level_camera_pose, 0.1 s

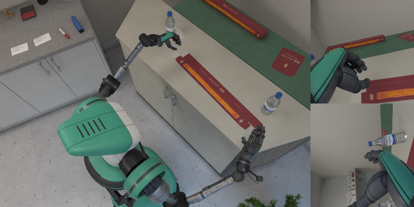R 360 1148 368, -11 -67 74, 80 39 47, 96, tips 15 -23 117, 21 115 119, 4 117 119, -13 117 116, -28 114 96. L 26 1215 948, 55 83 -11, -61 31 -73, 21, tips 15 -27 125, 21 -62 126, 4 -64 126, -13 -64 122, -28 -69 109. Base. Camera 1413, -8 90 42, 100 9 0
R590787342489433574580539547096t500500500i500500500m500500500r500500500l500500500 L506804487555583489439531427021t500500500i500500500m500500500r500500500l500500500 B500500500

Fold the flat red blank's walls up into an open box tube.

R598791343512420559566551556096t501501501l500501499 L509819494557582496434543438008t500491500i500504500m500506500r500506500l500506500
